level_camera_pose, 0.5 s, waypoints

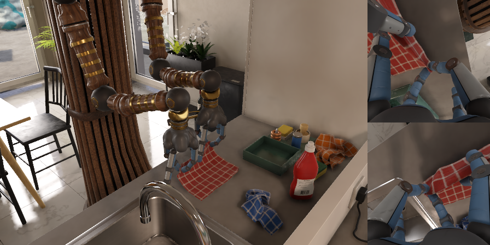R -26 714 948, 1 100 -1, 91 -2 -42, 0, tips 0 -11 176, 116 0 177, -1 9 175, -129 0 171. L 93 717 1118, 1 100 -1, -91 1 41, 0, tips 0 12 176, 124 0 174, 1 -7 172, -115 0 177. Base. Camera 1686, -1 48 88, 100 3 0
R493679487501600499591498458000t500500500i500500500m500500500r500500500 L523679530501600499409501541000t500500500i500500500m500500500r500500500 B500500500

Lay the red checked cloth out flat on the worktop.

R492679488500600500591500458000t500514491m500480486r499500500 L522680530500600500409500541000t500487492i505500496m499515490r499500500
